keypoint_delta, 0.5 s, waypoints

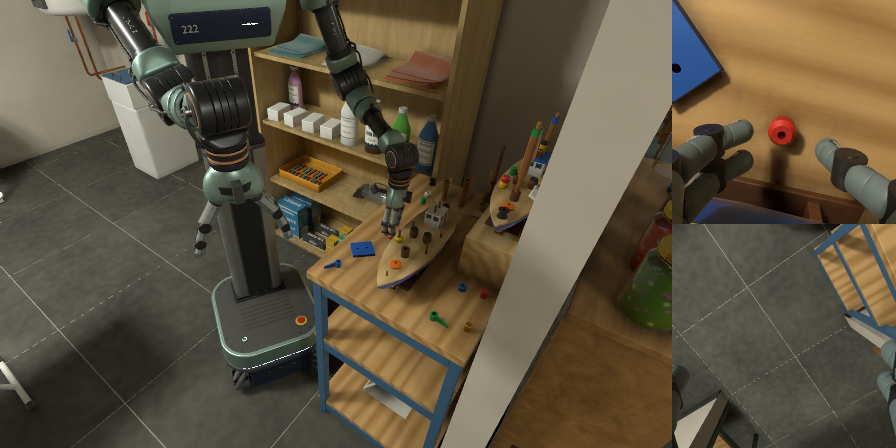R -159 432 511, 0 100 0, 92 0 38, 126, tips 0 -75 146, 12 74 147, -12 74 147. L 174 740 928, -1 100 -4, 46 4 89, 42, tips 0 30 146, 12 -29 147, -12 -29 147. Base. Camera 785, 0 62 79, 100 0 0

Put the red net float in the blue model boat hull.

R500500500i500500500m500500500 L498516500494499489506501511t500493500i500507500m500507500 B500500500
